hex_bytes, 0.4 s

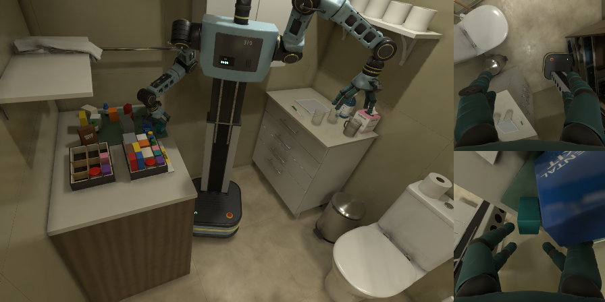R -272 782 1148, 19 88 44, -92 0 40, 44, tips 19 -30 131, 19 30 131, -19 30 131, -19 -30 131. L 553 404 838, 0 100 0, -100 0 0, 112, tips 19 66 131, 19 -66 131, -19 -66 131, -19 66 131. Base. Camera 863, 8 64 77, 99 -13 0

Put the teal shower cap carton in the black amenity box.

8177FE81A8008008009FD8008318008007DB8008007DF800800823800800800800800800800000800800800800800800800800800800800800800800800
